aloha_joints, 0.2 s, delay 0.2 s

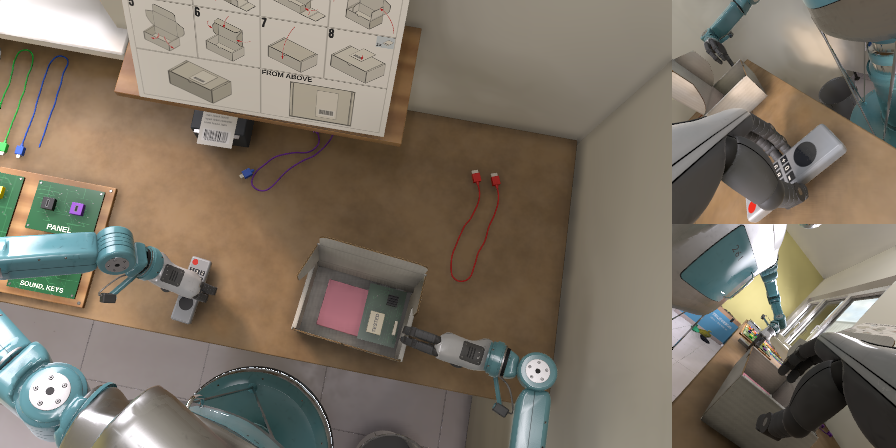R joints 42 54 -34 85 135 -82 -91, 445 -230 99, -8 62 -78, -11 78 62, 55, tips 15 12 125, 21 82 125, 4 82 125. L joints 78 82 -98 131 92 -38 -42, 328 237 27, -4 -1 -100, -18 98 0, 39, tips 15 -19 125, 21 -73 126, 4 -74 125. Torso joints 209. Base. Camera 342 -99 1286, 20 10 -98, 46 -89 0
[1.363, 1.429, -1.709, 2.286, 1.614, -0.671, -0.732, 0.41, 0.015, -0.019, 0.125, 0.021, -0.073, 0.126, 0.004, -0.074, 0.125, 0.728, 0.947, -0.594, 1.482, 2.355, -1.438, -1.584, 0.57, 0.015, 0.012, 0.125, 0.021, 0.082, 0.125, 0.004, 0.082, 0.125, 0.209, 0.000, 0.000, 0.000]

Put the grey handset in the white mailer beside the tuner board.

[1.422, 1.481, -1.637, 2.351, 1.682, -0.764, -0.701, 0.25, 0.016, -0.033, 0.122, 0.021, -0.065, 0.124, 0.004, -0.068, 0.124, 0.728, 0.947, -0.594, 1.482, 2.355, -1.438, -1.584, 0.57, 0.015, 0.012, 0.125, 0.021, 0.082, 0.126, 0.004, 0.082, 0.125, 0.209, 0.000, 0.000, 0.000]
